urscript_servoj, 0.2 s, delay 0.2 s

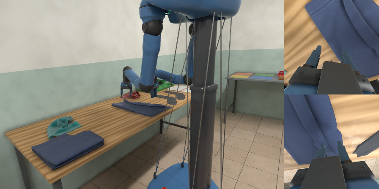R joints -18 2 105 0 -106 8, 426 -102 91, 0 0 -100, 17 -99 0, 36. L joints -13 11 98 -4 -99 -27, 530 129 122, 19 3 -98, -61 -78 -14, 63. Torso joints 757. Base. Camera -656 918 505, 75 -61 -26, -64 -76 -5
servoj([-0.3207, 0.0318, 1.8278, -0.0042, -1.8585, 0.1478]) # right
rq_move(157) # right
servoj([-0.2260, 0.1945, 1.7102, -0.0727, -1.7255, -0.4651]) # left
rq_move(84) # left
set_torso([0.757])
set_base([0.000, 0.000, 0.0000])

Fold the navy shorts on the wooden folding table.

servoj([-0.3751, 0.1014, 1.7314, -0.0029, -1.8301, 0.2028]) # right
servoj([-0.1642, 0.1395, 1.7819, -0.0467, -1.7936, -0.7404]) # left
set_base([0.000, 0.000, -0.0001])
